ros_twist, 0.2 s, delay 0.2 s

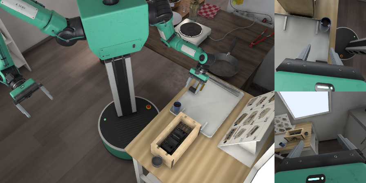R 392 -436 427, 78 49 -40, 53 -85 -1, 110. L 310 371 112, 24 -45 -86, -88 -47 0, 62. Base. Camera 1096 -146 1242, -61 13 -78, 29 96 -6

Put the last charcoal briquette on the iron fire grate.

right_twist: {linear: {x: 0.000, y: 0.000, z: 0.000}, angular: {x: 0.00, y: 0.00, z: 0.00}}
right_gripper: {position: 0.110}
left_twist: {linear: {x: -0.073, y: 0.074, z: -0.055}, angular: {x: 0.08, y: 0.05, z: 0.01}}
left_gripper: {position: 0.062}
cmd_vel: {linear: {x: 0.000, y: 0.000}, angular: {z: 0.00}}
